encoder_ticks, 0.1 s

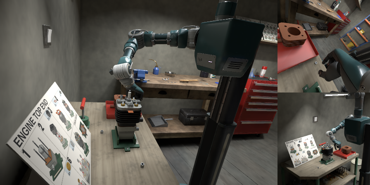R joints 84 34 -116 101 -80 93 34, 382 -152 933, 0 -1 -100, -84 -54 1, 13, tips 15 27 124, 15 66 125, 7 44 75, -10 40 66, -21 40 59. Torso joints 819. Base. Camera 574 645 1265, -26 -92 -30, -97 23 12
3004,2434,729,3198,1142,3111,2435,13,15,27,124,15,66,125,7,44,75,-10,40,66,-21,40,59,819,0,0,2048

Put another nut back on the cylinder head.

2928,2490,735,3172,1159,3007,2553,13,15,27,124,15,65,125,7,44,74,-10,40,66,-21,40,60,818,0,0,2048
